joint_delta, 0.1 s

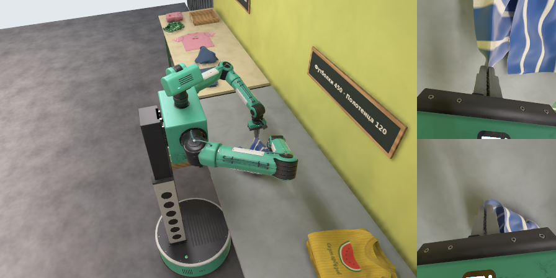R joints 95 35 -120 109 -95 64 -16, 521 -157 964, -1 -1 -100, -100 0 1, 3. L joints 85 37 -107 108 79 -72 -16, 525 142 961, 1 0 -100, -100 0 -1, 3. Torso joints 759. Base. Camera -40 -1236 2297, 13 73 -68, 97 -23 -6

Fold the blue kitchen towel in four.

R529504518486543526467497 L531503517488540477474497
